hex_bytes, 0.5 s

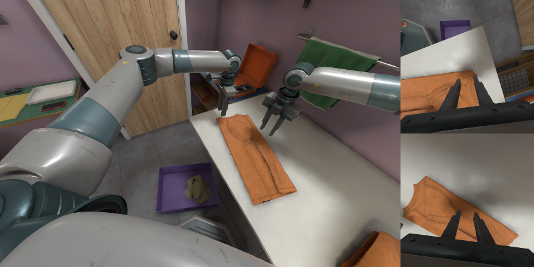R 314 473 413, -1 100 -1, 60 0 -80, 39. L 118 487 563, 0 100 0, -23 0 97, 39. Base. Head 18 50. Camera 570, 0 77 64, 100 0 0

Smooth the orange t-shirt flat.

9274DA8507F680D9E9B2A800800800800800800B29800800800800800
